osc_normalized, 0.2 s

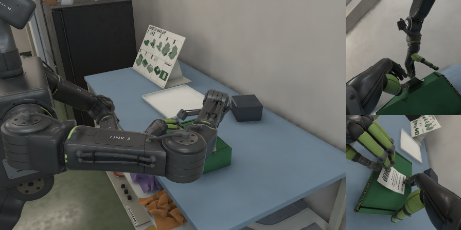R 564 -69 851, 12 -7 -99, 28 96 -3, 96, tips 15 -12 123, 21 99 126, 5 103 126, -13 107 121, -28 104 102. L 473 -23 873, 91 -1 -42, -42 0 -91, 13, tips 15 -32 124, 21 -61 125, 4 -61 125, -13 -62 122, -27 -63 109. Base. Camera 104 -822 1437, 35 81 -48, 91 -41 -3

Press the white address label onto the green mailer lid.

[0.000, 0.000, 0.000, 0.000, 0.000, 0.000, -0.73, 0.000, 0.000, 0.000, 0.000, 0.000, 0.000, -0.005, 0.009, 0.001, 0.000, 0.000, 0.000, 0.000, 0.000, 0.000, 0.026, -0.003, -0.009, 0.000, -0.001, 0.009, 0.73, 0.000, 0.000, 0.000, 0.000, 0.000, 0.000, 0.000, 0.000, 0.000, 0.000, 0.000, 0.000, 0.000, 0.000, 0.000, 0.000, 0.000, 0.000]
